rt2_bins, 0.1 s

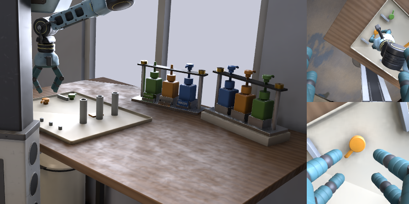R 407 30 72, 0 0 -100, 48 -88 0, 38, tips 19 -27 131, 19 27 131, -19 27 131, -19 -27 131. L 472 146 452, 0 0 -100, 0 -100 0, 112, tips 19 66 131, 19 -66 131, -19 -66 131, -19 66 131. Base. Camera -1075 -464 478, 96 7 -28, 9 -99 6

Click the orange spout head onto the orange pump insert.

0 128 128 124 128 128 128 168 128 128 128 128 128 128 128 128 128 128 128 128 128 128 128 128 128 128 0 128 128 128 128 128 128 128 128 128 128 128 128 128 128 128
